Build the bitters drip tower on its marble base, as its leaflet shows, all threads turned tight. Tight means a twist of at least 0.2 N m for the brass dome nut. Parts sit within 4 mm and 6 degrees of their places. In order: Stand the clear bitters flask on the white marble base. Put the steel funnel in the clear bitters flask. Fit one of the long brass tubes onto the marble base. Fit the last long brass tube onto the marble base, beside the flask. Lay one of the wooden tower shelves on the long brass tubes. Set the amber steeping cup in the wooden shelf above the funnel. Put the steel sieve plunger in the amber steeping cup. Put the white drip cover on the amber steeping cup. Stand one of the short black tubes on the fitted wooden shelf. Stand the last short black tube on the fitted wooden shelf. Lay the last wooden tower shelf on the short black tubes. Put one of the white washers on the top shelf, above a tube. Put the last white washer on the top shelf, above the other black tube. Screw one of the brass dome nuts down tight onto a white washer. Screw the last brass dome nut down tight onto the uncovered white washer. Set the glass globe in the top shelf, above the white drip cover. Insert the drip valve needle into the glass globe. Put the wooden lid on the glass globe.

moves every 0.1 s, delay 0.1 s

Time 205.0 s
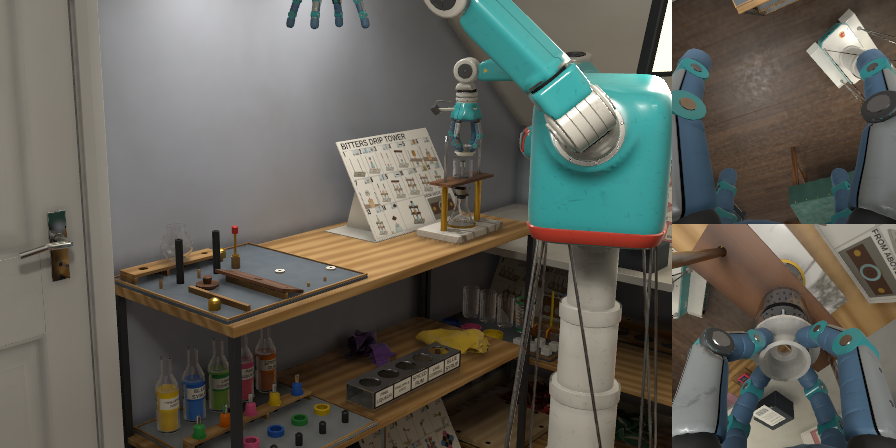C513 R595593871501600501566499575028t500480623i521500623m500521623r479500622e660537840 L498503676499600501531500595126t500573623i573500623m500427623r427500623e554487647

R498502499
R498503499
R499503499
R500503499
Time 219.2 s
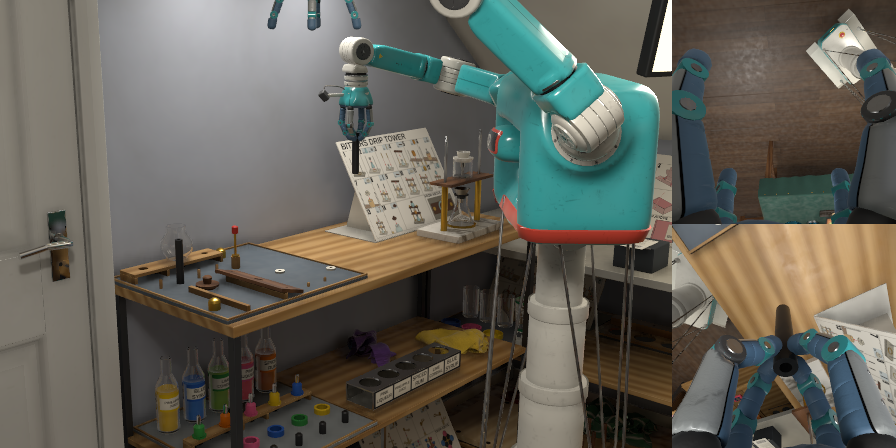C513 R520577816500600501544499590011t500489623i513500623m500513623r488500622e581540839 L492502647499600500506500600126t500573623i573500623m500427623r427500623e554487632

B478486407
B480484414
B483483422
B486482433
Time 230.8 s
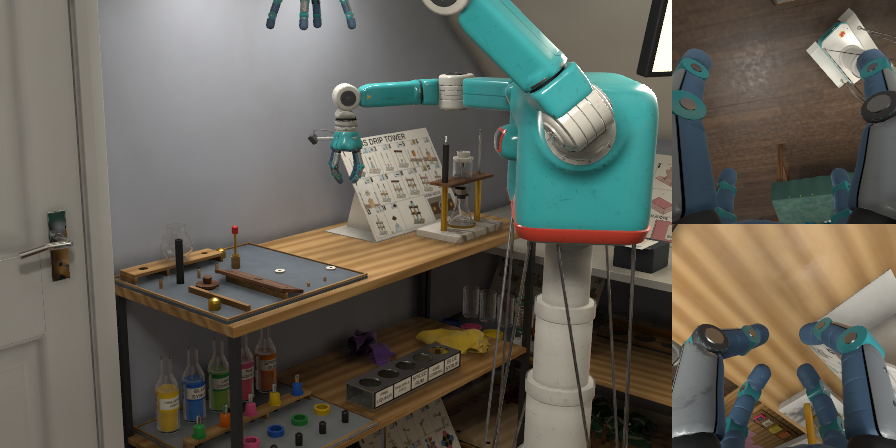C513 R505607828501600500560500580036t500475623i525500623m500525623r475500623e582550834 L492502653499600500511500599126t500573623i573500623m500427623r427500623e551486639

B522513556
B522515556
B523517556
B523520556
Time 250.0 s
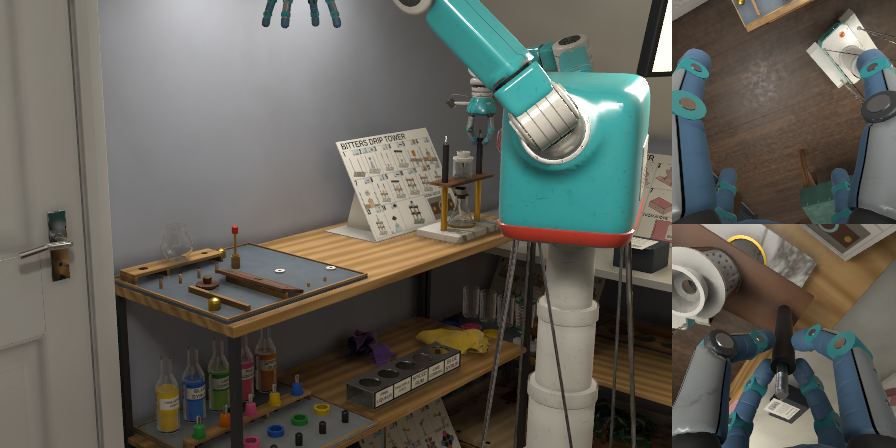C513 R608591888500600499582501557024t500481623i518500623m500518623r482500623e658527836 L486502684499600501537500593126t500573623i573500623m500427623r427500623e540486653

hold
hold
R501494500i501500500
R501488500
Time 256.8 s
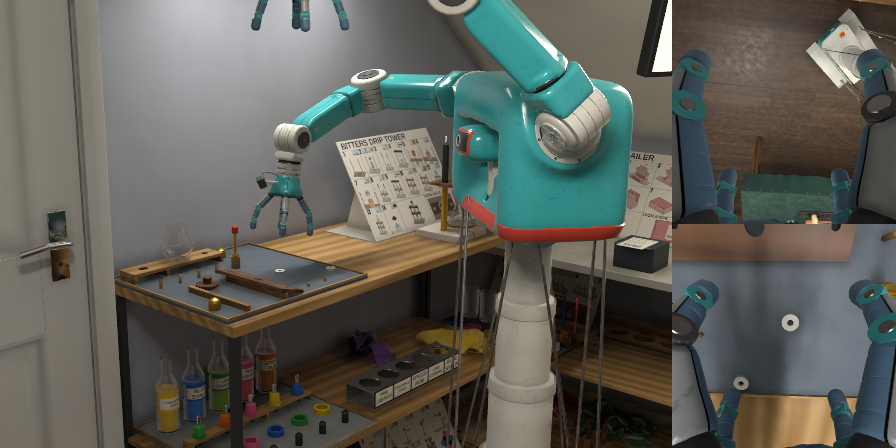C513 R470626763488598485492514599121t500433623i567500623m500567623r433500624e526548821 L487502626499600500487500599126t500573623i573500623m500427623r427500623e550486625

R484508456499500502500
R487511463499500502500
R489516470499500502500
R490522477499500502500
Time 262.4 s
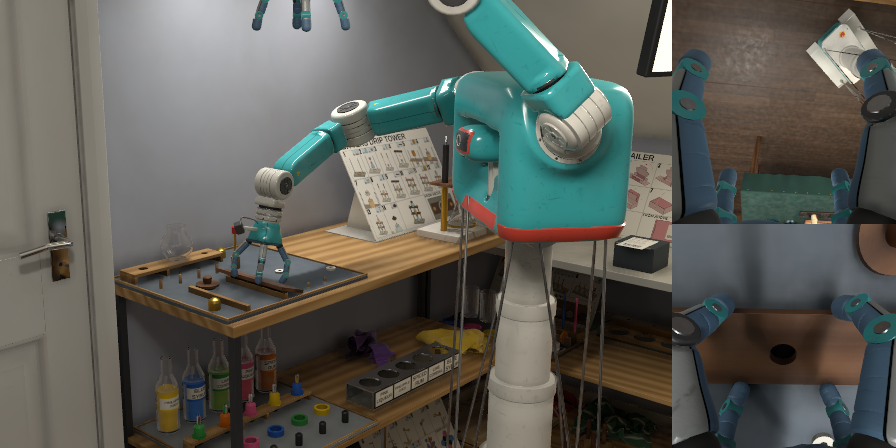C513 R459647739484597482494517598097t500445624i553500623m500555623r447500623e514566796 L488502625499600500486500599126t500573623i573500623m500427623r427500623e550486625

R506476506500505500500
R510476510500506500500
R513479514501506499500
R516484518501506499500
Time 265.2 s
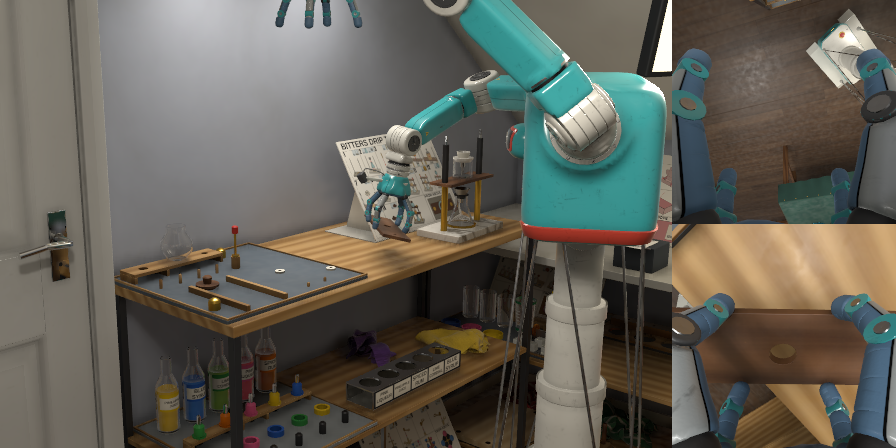C513 R539630800482598497557512581096t500445624i553500623m500555623r447500623e601550837 L495502668499600501523500597126t500573623i573500623m500427623r427500623e552486644

R499499500 L500499499 B493487462
hold
R498499498
R500497497 L502499496
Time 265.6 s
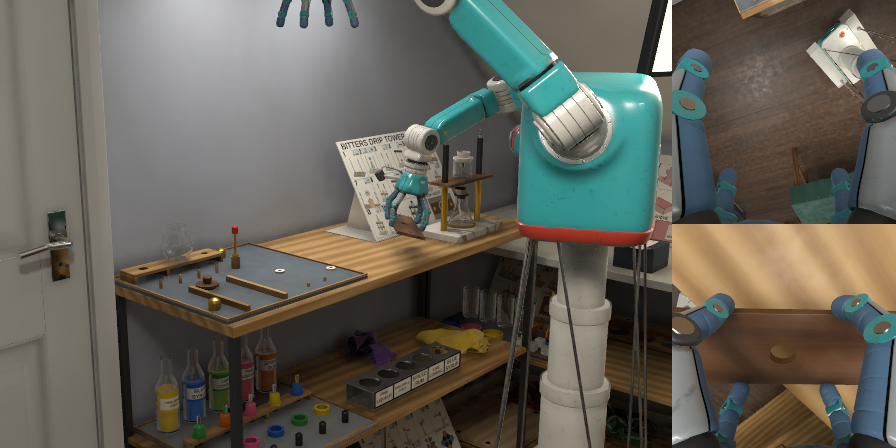C513 R548631806483598499564512576096t500445624i553500623m500555623r447500623e617550838 L493503679499600500531500595126t500573623i573500623m500427623r427500623e550486650

hold
hold
L499499500
hold
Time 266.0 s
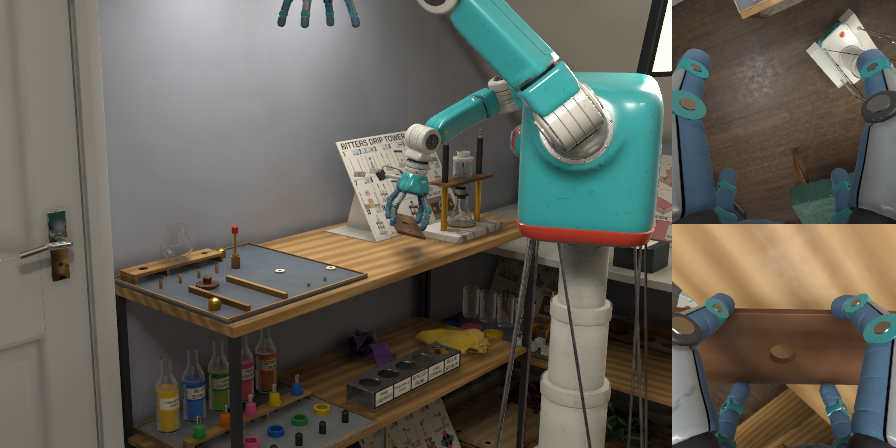C513 R548630806482598499564512576096t500445624i553500623m500555623r447500623e617551838 L494502678499600501531500595126t500573623i573500623m500427623r427500623e550485650

hold
hold
R501492500500501500500 B500500500
R501484500500502499500
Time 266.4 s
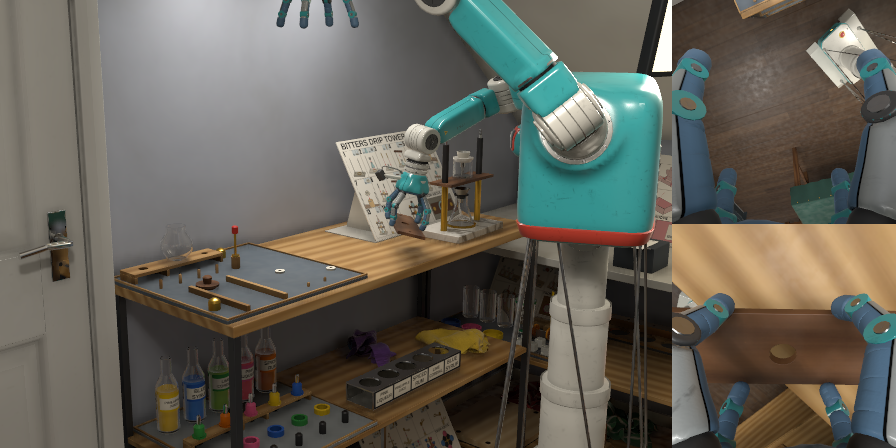C513 R548630806483598499564512576096t500445624i553500623m500555623r447500623e617551838 L494502678499600501531500595126t500573623i573500623m500427623r427500623e549486650

R499472500500505499500
R502460498500507499500
R504451500500508498500
R504448503500509497500i476499498m501477499r521499499
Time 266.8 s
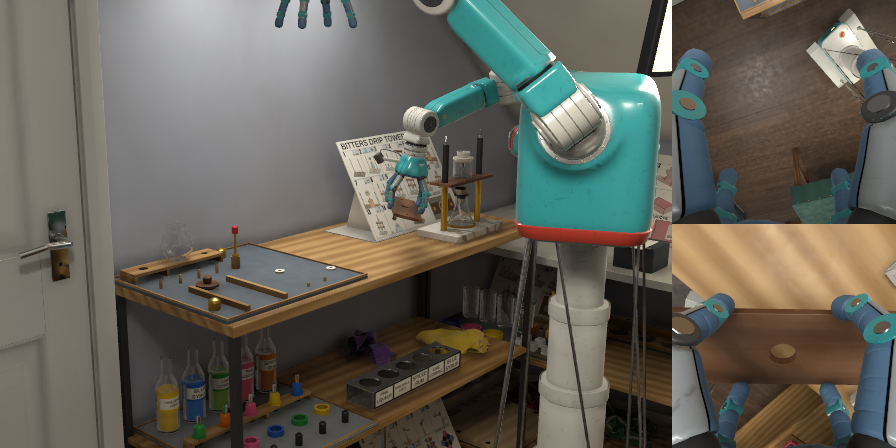C513 R548617806484599500570511570096t500445624i553500623m500555623r447500623e617545839 L493502678499600501531500595126t500573623i573500623m500427623r427500623e549486650

R505448508500509497500i476499498m501477499r521499499
R507449511500509498500i476499498m501477499r521499499
R512452516499509498500i476499498m501477499r521499499
R515456520499509498500i476499498m501477499r521499499
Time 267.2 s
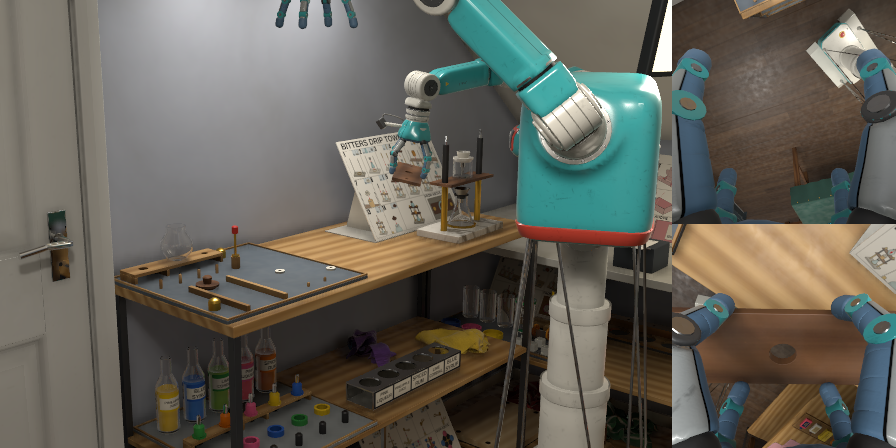C513 R551595810488599502580509560096t500445624i553500623m500555623r447500624e622535839 L493502678499600501531500595126t500573623i573500623m500427623r427500623e549486650

R518461525500509498500i476499498m501477499r521499498
R520465528500508497500i476499498m501477499r521499498
R523469532499508497500i476499498m501477499r521499498e527485501
R525473536499509498500i476499498m502477499r521499498
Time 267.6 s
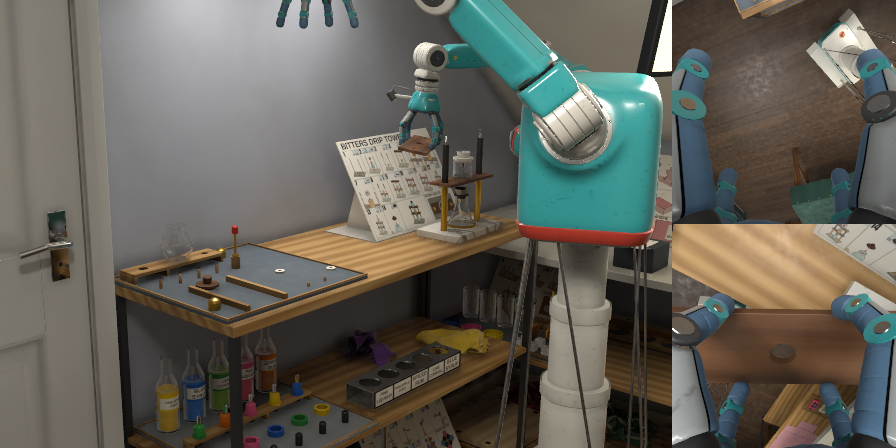C513 R559579821491600502587506549096t500445624i553500623m500555623r447500624e631528840 L493502678499600501531500595126t500573623i573500623m500427623r427500623e549486650

R527478539500510498500i476499498m502477499r521499498
R529482541500509498500i476499498m502477499r521499498
R529484542499509498500t500515500i476499498m502477499r521499498
R529485542499509497500i476499499m502477499r521499499
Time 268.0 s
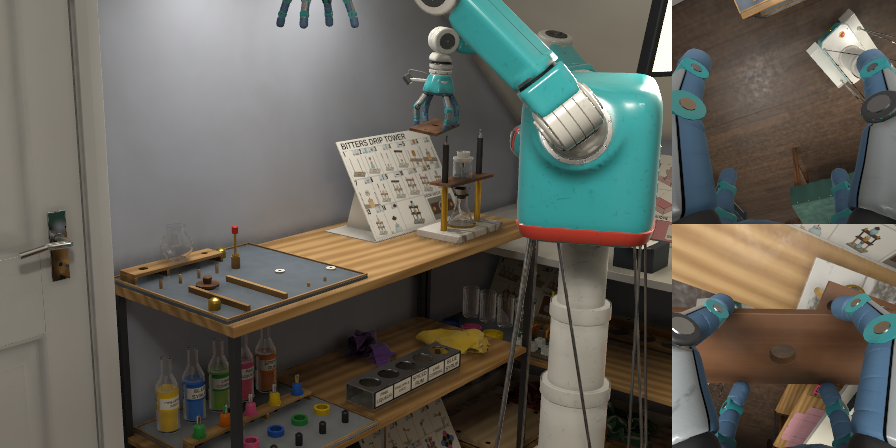C513 R571570838494600502593504536096t500445624i553500623m500555624r447500624e644524840 L493502678499600501531500595126t500573623i573500623m500427623r427500623e549486650

R530486543499509497500i476499499m502477499r521499499
R530486543499510498500i476499499m502477499r521499499
R529488542499510498500i476499498m502477499r521499498
R528492539499509498500i476499498m502477499r521499498
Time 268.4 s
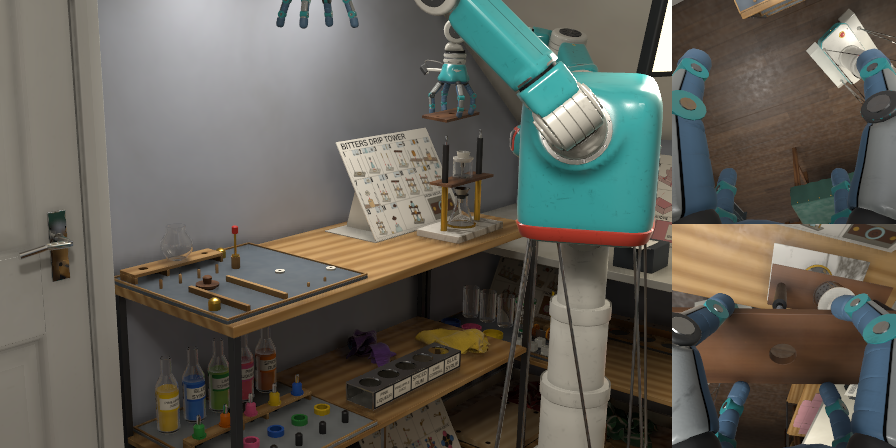C513 R584565857498600501597502522096t500445624i553500624m500555624r447500624e653523839 L493502678499600501531500595126t500573623i573500623m500427623r427500623e549486650

R524503533499508498500i476499498m502477499r521499498
R518513526500507499500i476499498m502478499r521499498
R511522517500506499500i476499498m502478499r521499498
R506526509500505499500i476499498m502478499r521499498
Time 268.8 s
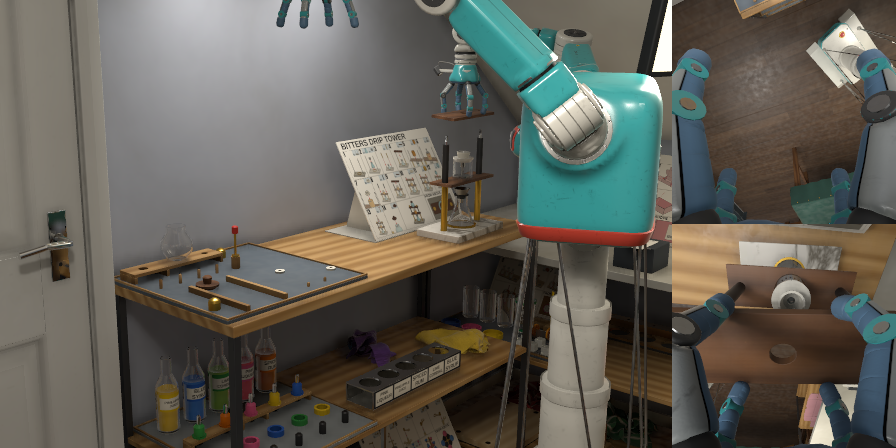C513 R593568870500600499599500511096t500445624i553500624m500555624r447500624e657523838 L493502678499600501531500595126t500573623i573500623m500427623r427500623e549486650

R503521503500503499500i476499498m502478499r521499498
R502513500i476499498m502478499r521499498
R501505499500501500500i476499498m502478499r521499498
Ri476499498m502478499r521499498
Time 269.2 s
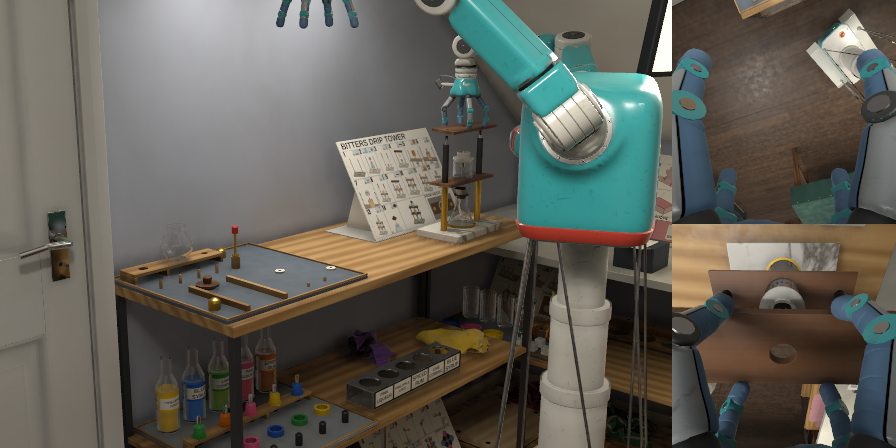C513 R594577871502600499600499507096t500445624i553500624m500555624r447500624e658524838 L493502678499600501531500595126t500573623i573500623m500427623r427500623e549486650

Ri476499498m502478499r521499498
Ri476499498m502478499r521499498
R500499500i476499498m502478499r521499498
R500499500499499499500i476499498m502478499r521499498
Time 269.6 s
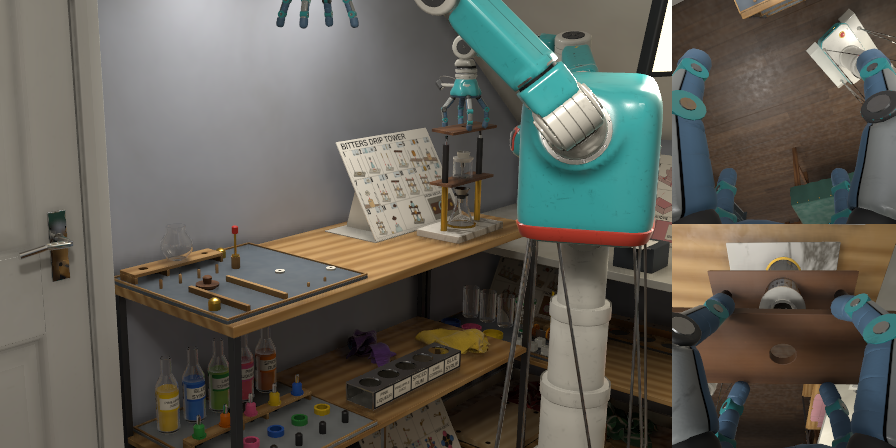C513 R594577871501600499600499506096t500445624i553500624m500555624r447500624e658525838 L493502678499600501531500595126t500573623i573500623m500427623r427500623e549486650

R499500500498499498500i476499498m502478499r521499498
R498501501498499498500i476499498m502478499r521499498
R499501501498498498500i476499498m502478499r521498498
R500502500i476498498m502478499r521498498
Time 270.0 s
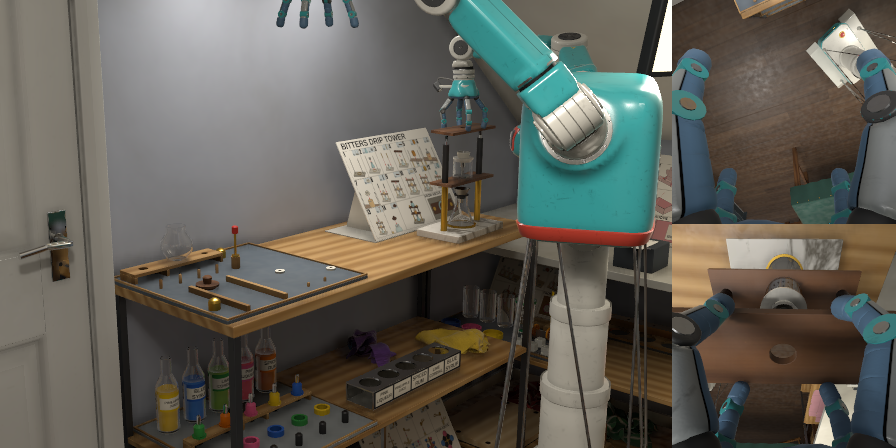C513 R593577871504600496600496508096t500445624i553500624m500555624r447500624e655525839 L493502678499600501531500595126t500573623i573500623m500427623r427500623e549486650

R501503499500500499500i476498498m502478499r521498498
R501504499i476498498m502478499r521498498
R501504500i476498498m502478499r521498498
R501504500i476498498m502478499r521498498
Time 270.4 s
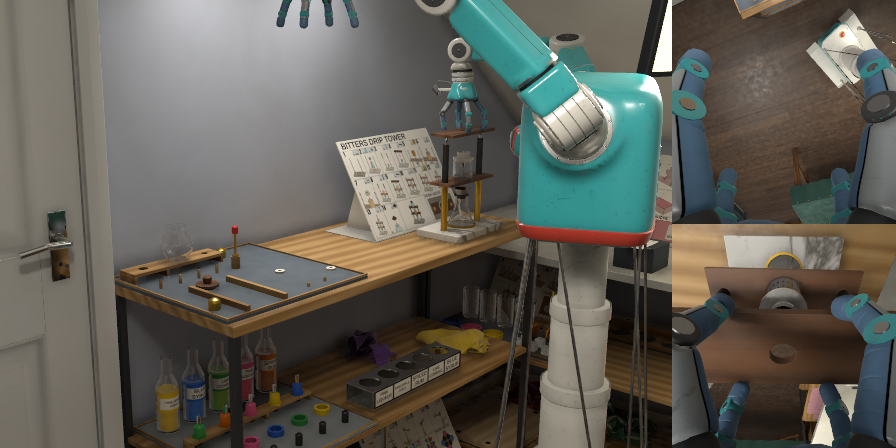C513 R593579871505600496600495509096t500445624i553500624m500555624r447500624e654526839 L493502678499600501531500595126t500573623i573500623m500427623r427500623e549486650

R501504500i476498498m502478499r521498498
R501504500i476498498m502478499r521498498
R501503499i476498498m502478499r521498498
R500503499i476498498m503478499r521498498
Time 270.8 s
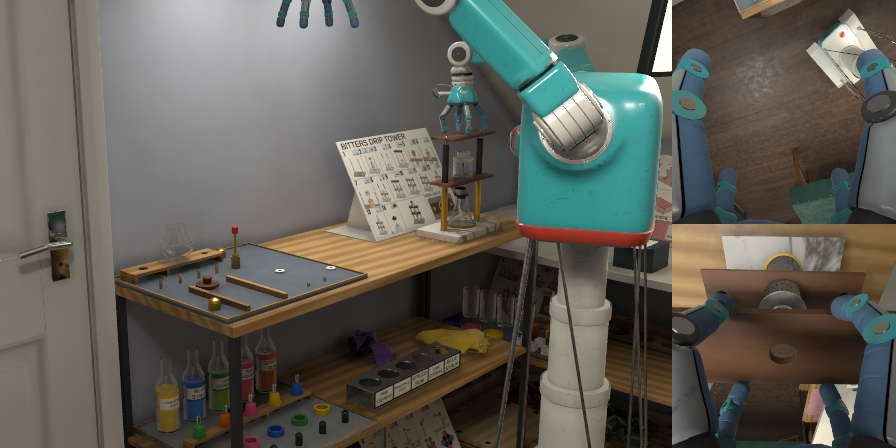C513 R593582872505600496600495509096t500445624i553500624m500555624r447500624e654526840 L493502678499600501531500595126t500573623i573500623m500427623r427500623e549486650

R501504500i476498498m503478499r521498498
R501504500i476498498m503478499r521498498
R501503500i476498498m503478499r521498498
R501503500i476498498m503478499r521498498
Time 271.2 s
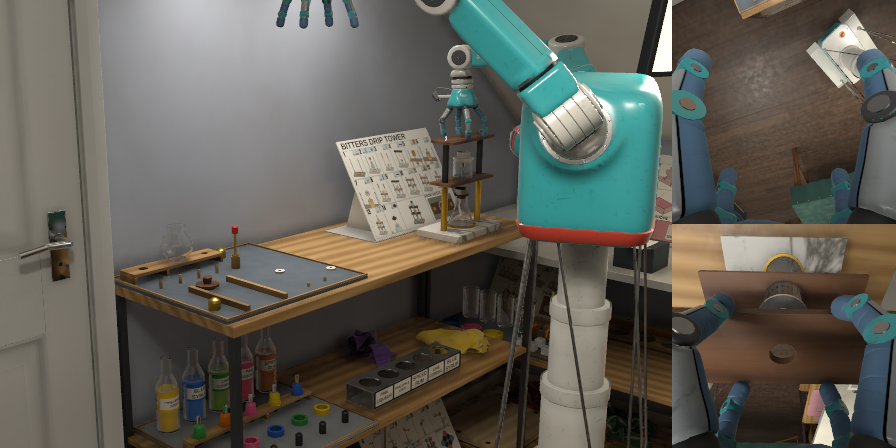C513 R593584872505600496600495509096t500445624i553500624m500555624r447500624e654527840 L493502678499600501531500595126t500573623i573500623m500427623r427500623e549486650

R501504499i476498498m503478499r521498498
R501498500i476498498m503478499r521498498
R501498500i476498498m503478499r521498498
Ri476498498m503478499r521498498
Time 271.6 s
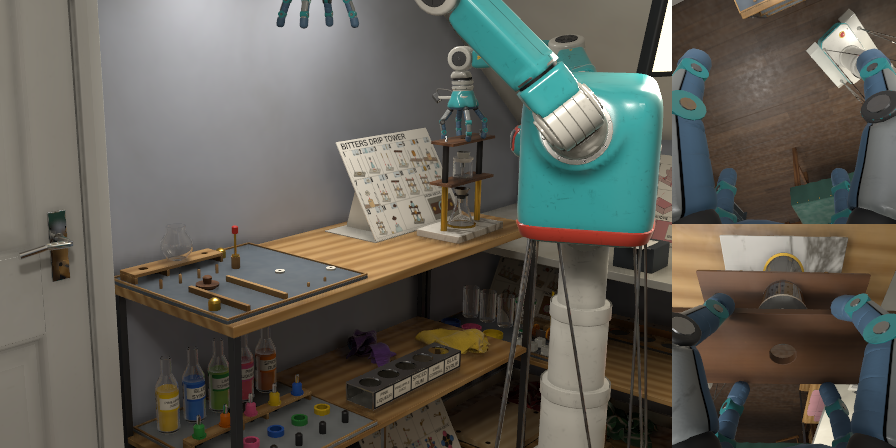C513 R594585871505600496600495509096t500445624i553500624m500555624r447500624e654527840 L494502678499600501531500595126t500573623i573500623m500427623r427500623e549486650

Ri476498498m503478499r521498498
Ri476498498m503478499r521498498
Ri476498498m503478499r521498498
Ri477498499m503479499r520498499
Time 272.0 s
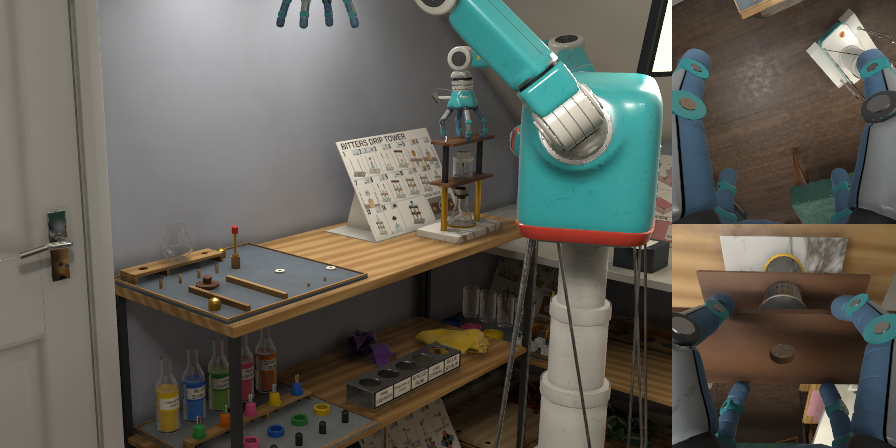C513 R593585871505600496600495509096t500445624i553500624m500555624r447500624e654527840 L493502678499600501531500595126t500573623i573500623m500427623r427500623e549486650

Rt500507500i489499500m501490500r509499500
Rt500499500i501500500m500501500r499500500
Rt500498500i502500500m500502500r498500500
Rt500497500i503500500m500503500r497500500
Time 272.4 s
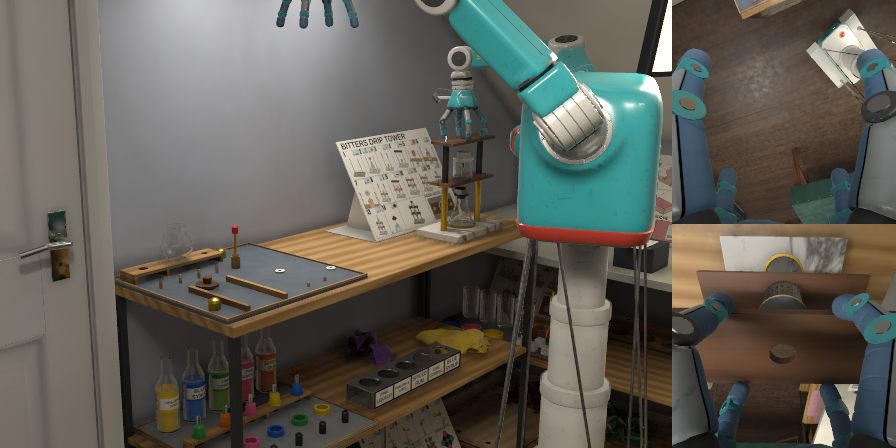C513 R593585871505600496600495509098t500444624i555500623m500556624r446500624e654527840 L493502678499600501531500595126t500573623i573500623m500427623r427500623e549486650

Rt500496500i504500500m500504500r496500500
Rt500492500i509500500m500509500r491500500
Rm500508500
hold
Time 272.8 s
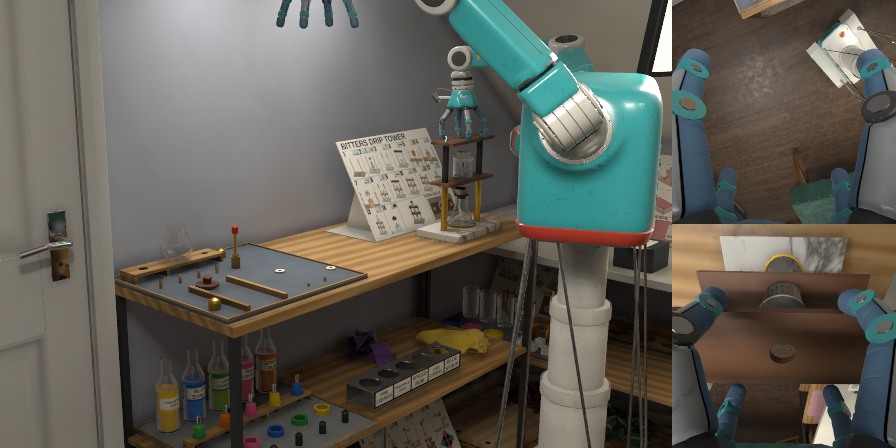C513 R593585871505600496600495509111t500437624i561500624m500562624r440500624e654527840 L493502678499600501531500595126t500573623i573500623m500427623r427500623e549486650

Rt500499499m500501499r497500499
hold
R500495500
R500489499
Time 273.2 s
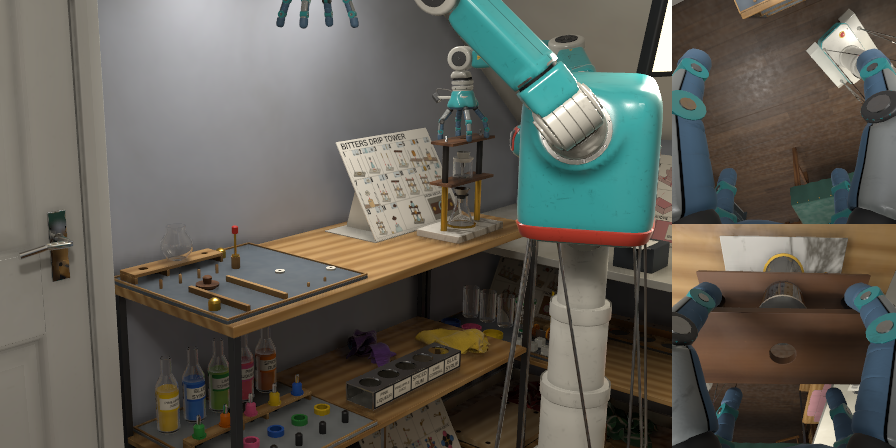C513 R593585871505600496600495509116t500435623i564500624m500564623r436500623e654527840 L493502678499600501531500595126t500573623i573500623m500427623r427500623e549486650

R498481497
R496473493t500502500m500499500r501500500
R489474487t500511500i492500499m500490500r510500500
R482482480t500514500i489500499m500487500r513500500
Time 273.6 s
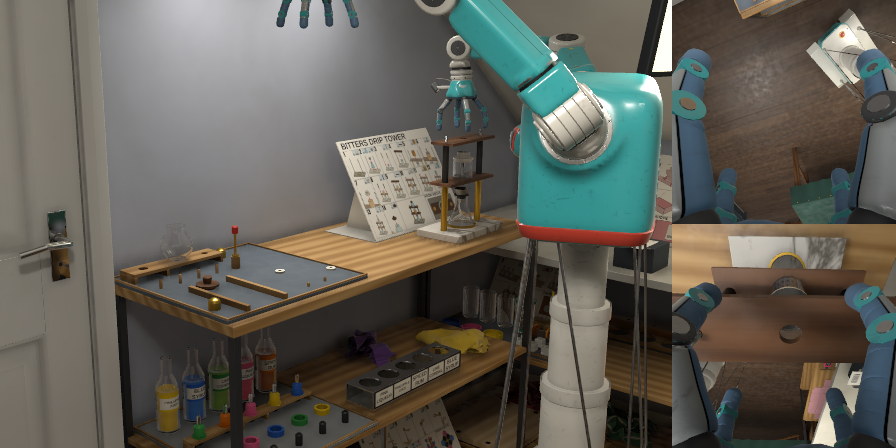C513 R592576870505600496600495508114t500436623i564500624m500564623r436500623e654526839 L493502678499600501531500595126t500573623i573500623m500427623r427500623e549486650

R475492472i489500499m500487500r513500500
R470500466500500501500t500506500i488500500m500488500r512500500
R467506463t500503500i487500500m500488500r513500500
R466507462t500503500i487500500m500488500r512500500
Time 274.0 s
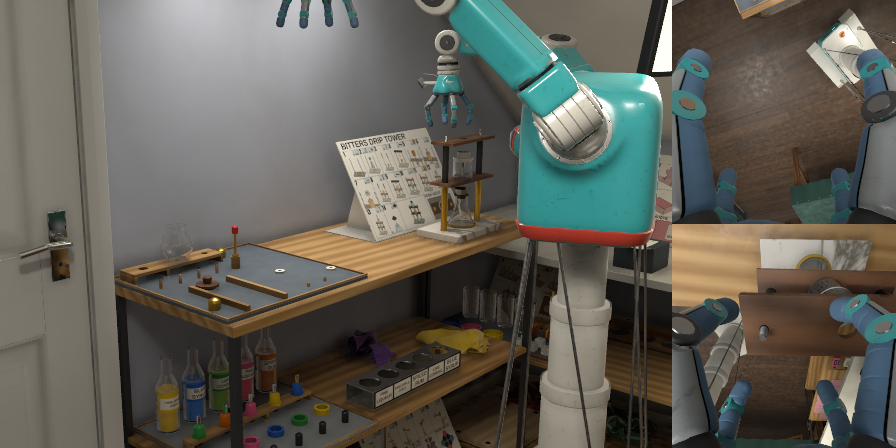C513 R580574857505600496600496508086t500449623i550500623m500548623r451500623e648526840 L493502678499600501531500595126t500573623i573500623m500427623r427500623e549486650

R467509464501500501500t500505500i488500500m500488500r512500500
R470512467t500508500i488500500m500488500r512500500
R474517470t500509500i488500500m500488500r512500500
R477521474t500512500i488500500m500488500r512500500e477507498
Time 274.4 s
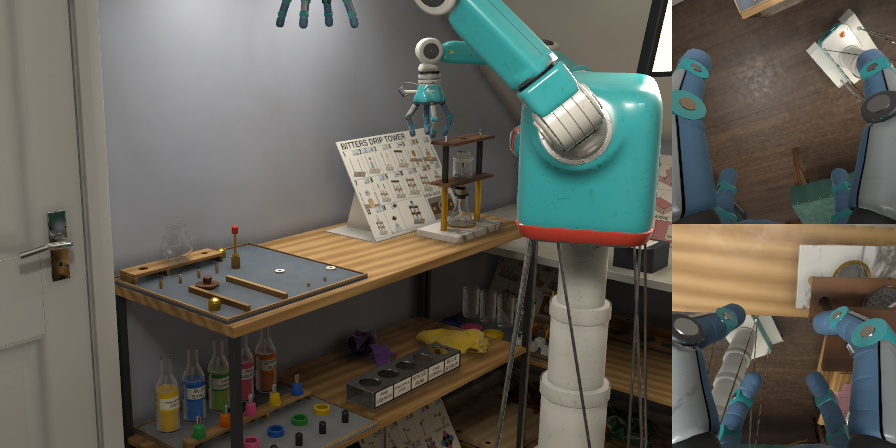C513 R565579842504600497600496509065t500456623i536500623m500535623r465500623e637529841 L493502678499600501531500595126t500573623i573500623m500427623r427500623e549486650

R480526478t500512500i495500500m500495500r505500500
R483530481t500512500i495500500m500495500r505500500
R488536485500500501500t500509500i499500500m500499500r501500500
R491540489t500502499i492500498m500492498r508500498
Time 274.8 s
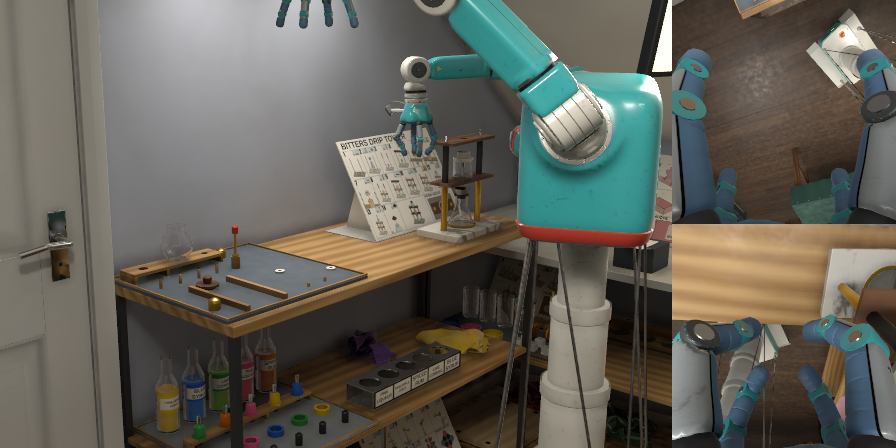C513 R557592833504600497600496509043t500470623i528500623m500527623r474500623e627534840 L493502678499600501531500595126t500573623i573500623m500427623r427500623e549486650

R495542493t500503500i498500500m500499500r501500500
R497541496t500503499i495500498m500495498r505500498
R499533499t500509497i490500496m500489496r511500496
R501522499t500500501i499500500m500499500r501500500
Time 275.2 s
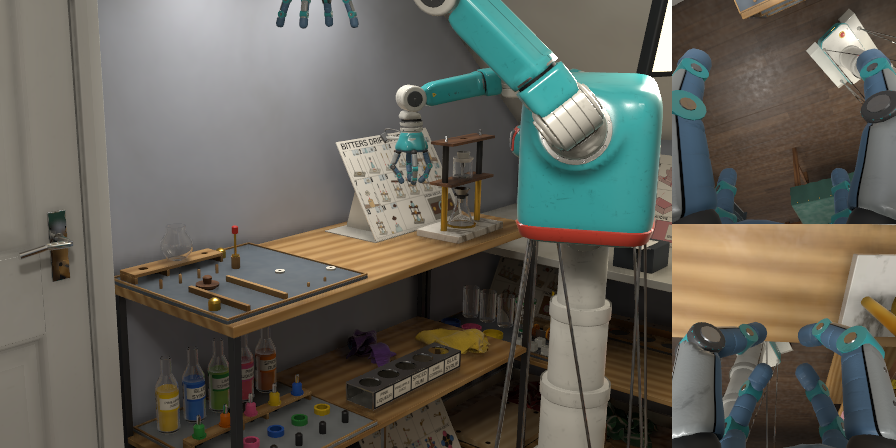C513 R554610831504600497600497509034t500474622i523500622m500522622r478500622e623541840 L493502678499600501531500595126t500573623i573500623m500427623r427500623e549486650

R501511499t500504499i494500498m500494498r506500498
Rt500498502i506500503m500508503r492500503
Rt500499501
hold
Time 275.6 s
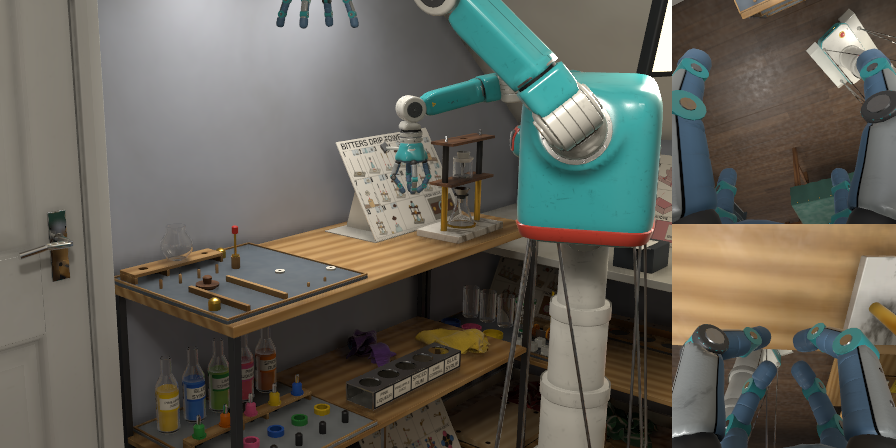C513 R554615831503600497600497508029t500477622i520500621m500520622r480500622e622544840 L493502678499600501531500595126t500573623i573500623m500427623r427500623e549486650

Ri503500501
B504500506
B513500519
B524501538
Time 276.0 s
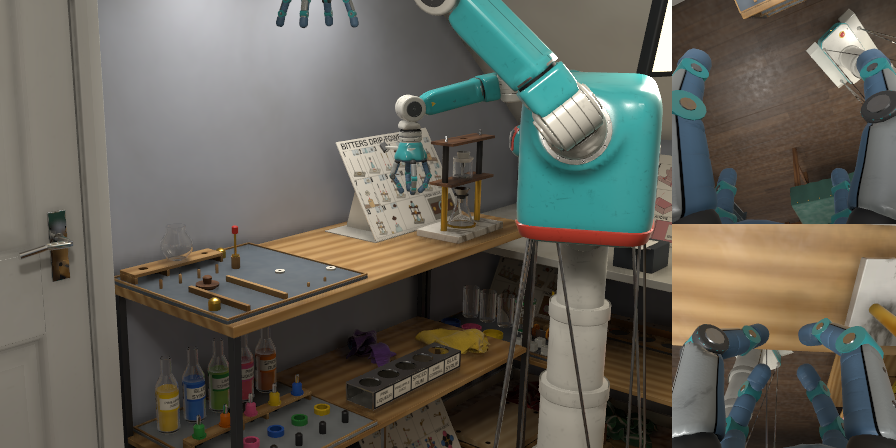C513 R552614831503600497600497509036t500475623i524500623m500525623r475500623e621544840 L493502678499600501531500595126t500573623i573500623m500427623r427500623e549486650

R496500499501499500500 L496501499 B533502555
L496501497 B539503563
R498499499500500500500 L499499498 B540504562
R501499500 B536506548
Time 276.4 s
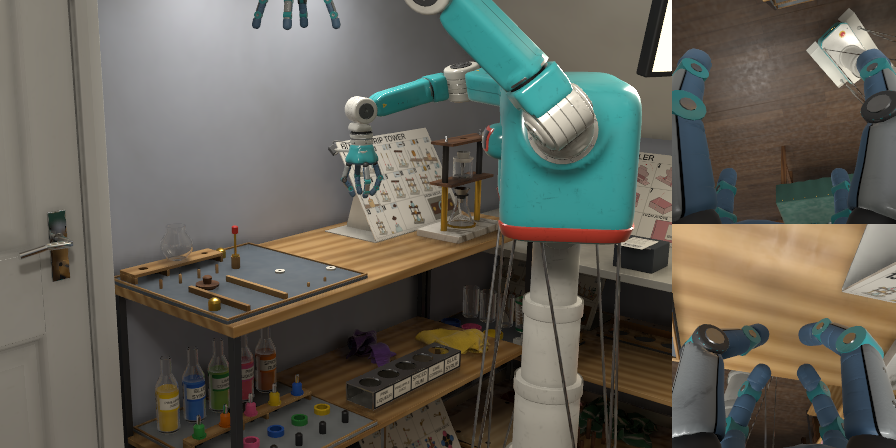C513 R515615820503600498596497527036t500475623i524500623m500525623r475500623e587544841 L483502658499600501514500599126t500573623i573500623m500427623r427500623e544486642

B528507526
R503498501 L502498501 B516509501
R505497503 L505497503
hold
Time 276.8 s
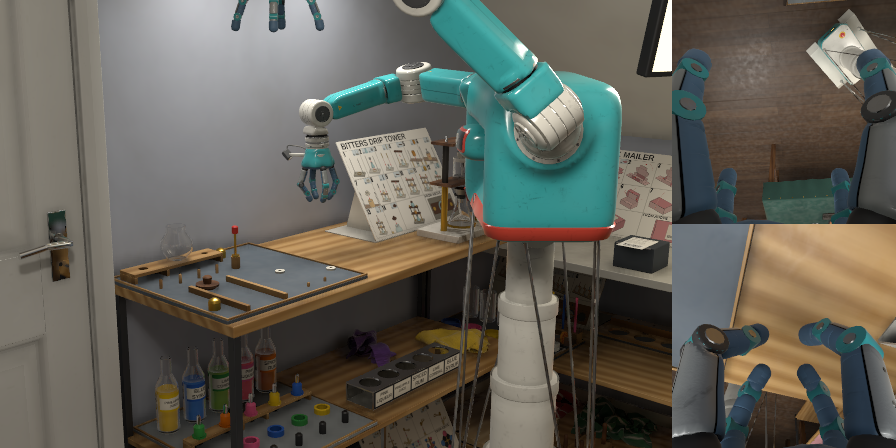C513 R494615812504600499594497535036t500475623i524500623m500525623r475500623e557544839 L476503648500600501505499600126t500573623i573500623m500427623r427500623e541486636

hold
hold
hold
hold
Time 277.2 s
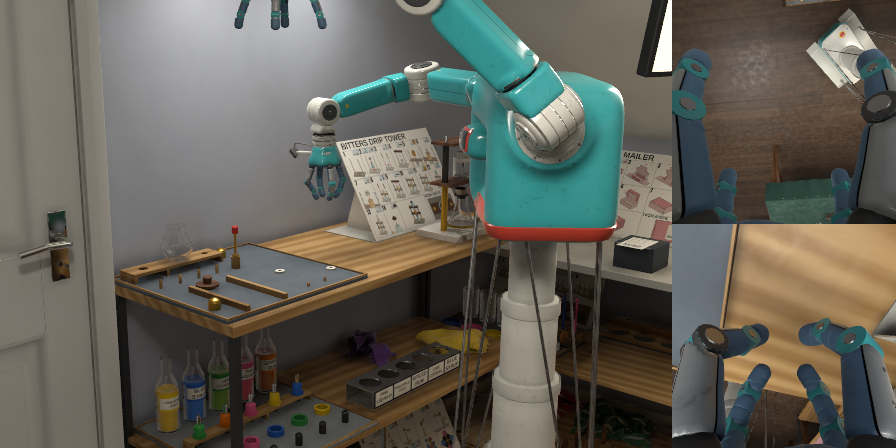C513 R497615813503600499594497534036t500475623i524500623m500525623r475500623e561544840 L477503650499600501506499600126t500573623i573500623m500427623r427500623e539486637

hold
hold
hold
hold
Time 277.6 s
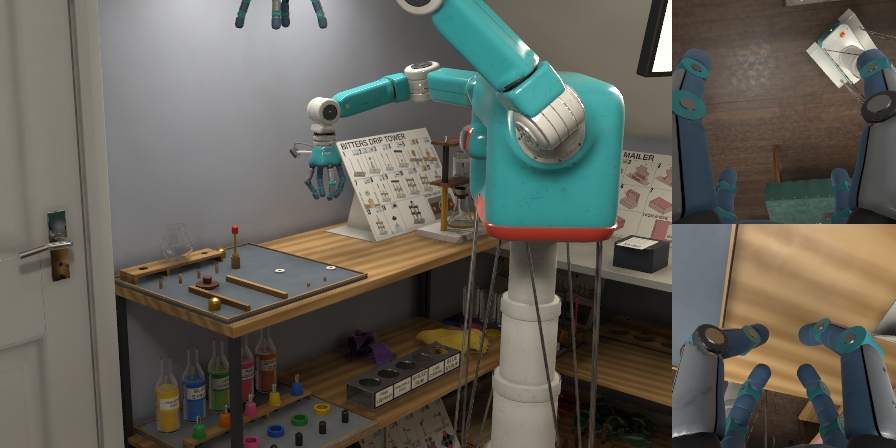C513 R497615813503600499594497534036t500475623i524500623m500525623r475500623e561544840 L478502650499600500506500600126t500573623i573500623m500427623r427500623e539486637

R498501495 B500500500
R495502488500499500500
R489506477
R482510468501498501500
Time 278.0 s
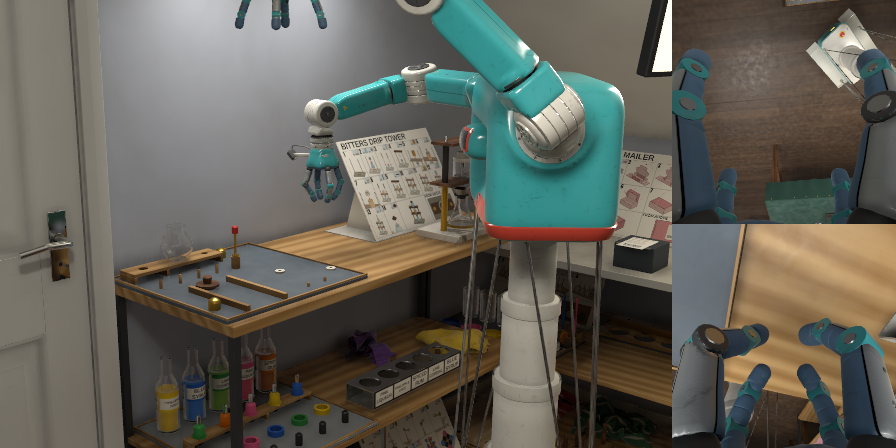C513 R495616810503600499594497535036t500475623i524500623m500525623r475500623e559545838 L478502650499600500506500600126t500573623i573500623m500427623r427500623e539486637

R477513460501497501500
R475514456500497501500
R476514455500497501500
R476514456501497501500
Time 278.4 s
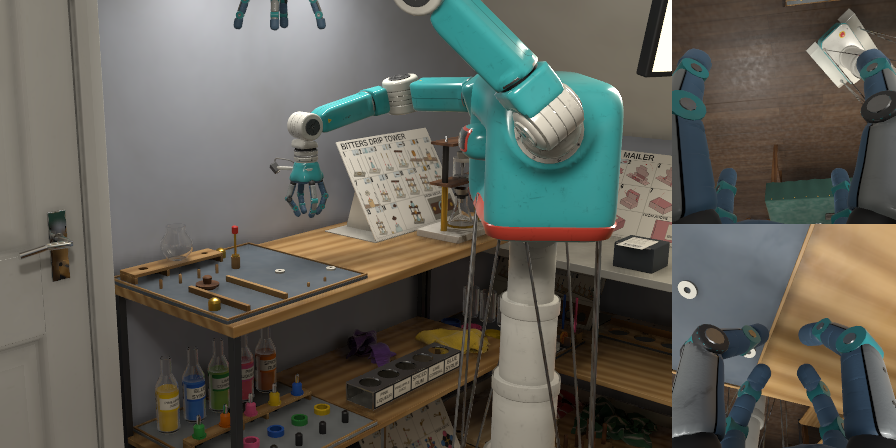C513 R484622793503600499592498539036t500475623i524500623m500525623r475500623e546551829 L478502650499600500506500600126t500573623i573500623m500427623r427500623e539486637

R476514457501497501500
R477514458
R481517464500498501500
R485521471500498501500 L502498500
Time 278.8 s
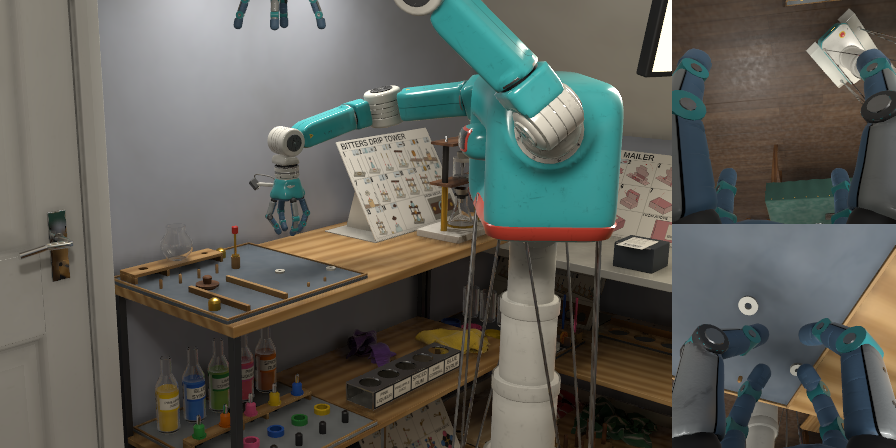C513 R473629774502600500591498542036t500475623i524500623m500525623r475500623e534557812 L477502650499600500506500600126t500573623i573500623m500427623r427500623e539486637

R490525480500498501500
R494528488500498501500
R498524494
R500516498
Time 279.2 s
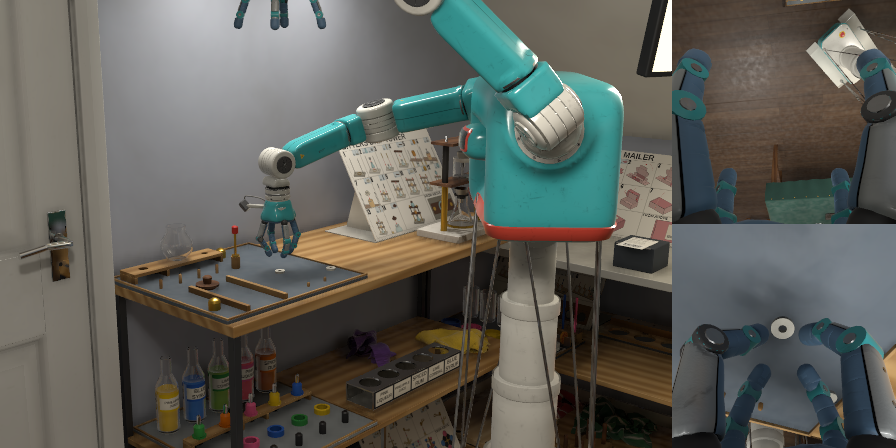C513 R469641767502600500589498545036t500475623i524500623m500525623r475500623e529565799 L478502650499600500506500600126t500573623i573500623m500427623r427500623e539486637

R501507500
hold
hold
hold
